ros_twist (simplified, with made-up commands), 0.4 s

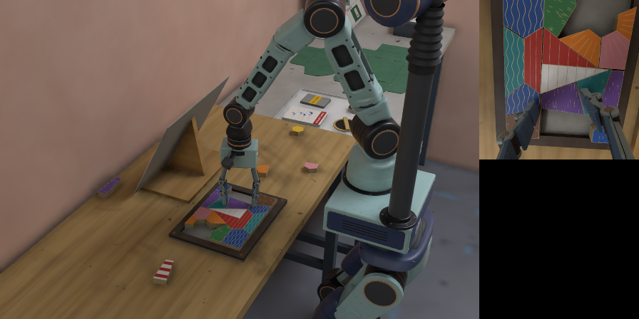R 363 119 44, 0 0 -100, 94 34 0, 69. Base. Camera -299 1390 1086, 39 -75 -54, -89 -46 -1

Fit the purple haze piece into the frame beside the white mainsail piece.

twist: {linear: {x: -0.012, y: -0.036, z: 0.060}, angular: {x: 0.00, y: 0.01, z: -0.03}}
gripper: {position: 0.069}
cmd_vel: {linear: {x: 0.000, y: 0.000}, angular: {z: 0.000}}
